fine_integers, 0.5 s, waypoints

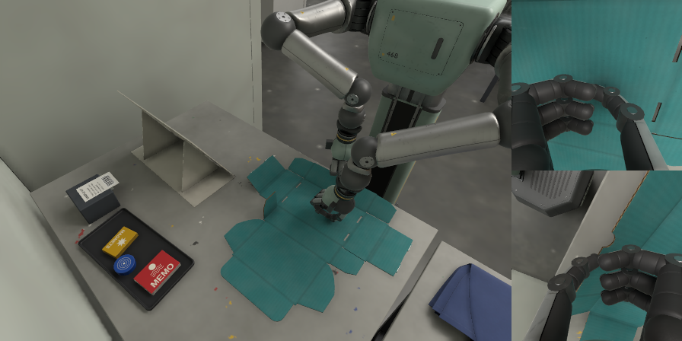R 382 -43 852, -1 -1 -100, 84 54 -2, 0, tips 0 -3 147, 23 11 108, 0 12 109, -23 11 108. L 540 26 818, -7 -20 -98, 3 98 -20, 0, tips 0 -1 143, 23 -11 108, 0 -11 108, -23 -11 108. Base. Camera 1096 234 1583, -51 -48 -71, -66 75 -3
38154,-4347,85222,-15040,-27521,246,0,0,-326,14680,2303,1121,10845,0,1163,10863,-2303,1122,10845,53955,2620,81758,-530,-30551,3042,0,0,-125,14337,2303,-1055,10815,0,-1132,10844,-2303,-1056,10815,0,0,0

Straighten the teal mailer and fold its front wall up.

40189,-4358,86642,-15089,-27645,134,0,0,1673,13480,2303,1132,10861,0,1233,10929,-2303,1132,10861,53317,2951,80246,-544,-30348,2761,1980,0,2644,15378,2303,-1066,10808,0,-1132,10871,-2303,-1066,10807,-1,2,1
